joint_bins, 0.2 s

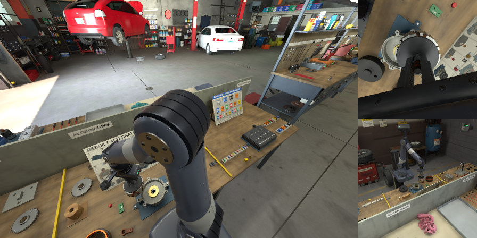R joints -32 19 109 0 51 71, 348 178 236, 0 0 -100, 64 77 0, 14. Torso joints 584. Base. Camera 16 112 821, 67 -39 -63, -50 -87 0

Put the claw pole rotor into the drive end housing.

148 113 149 128 122 108 0 128 128 128 128
